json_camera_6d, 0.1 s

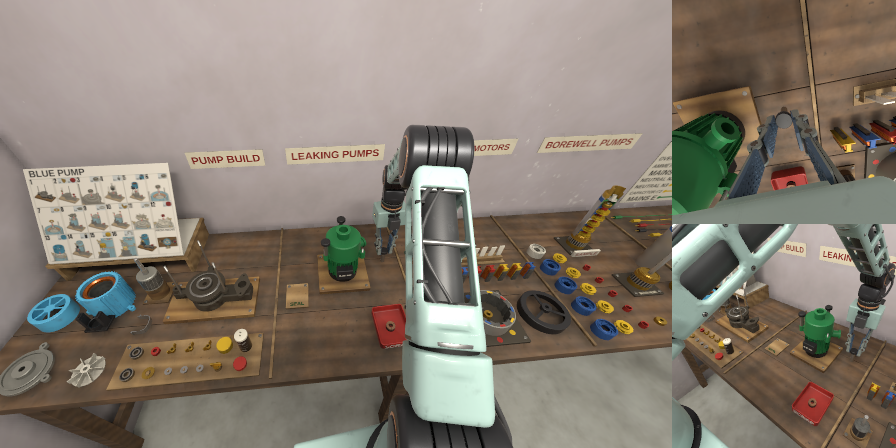R 166 81 939, 0 75 66, 99 -11 12, 27. Base. Camera 779, 0 -75 -66
{"arm": {"position": [0.166, 0.081, 0.939], "rotation": [-0.160, -0.654, 0.740, 0.987, -0.108, 0.118], "gripper": 0.027}, "base": [0.000, 0.000, 0.000]}

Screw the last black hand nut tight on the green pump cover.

{"arm": {"position": [0.163, 0.060, 0.915], "rotation": [-0.562, -0.547, 0.621, 0.827, -0.375, 0.419], "gripper": 0.019}, "base": [0.000, 0.000, 0.000]}
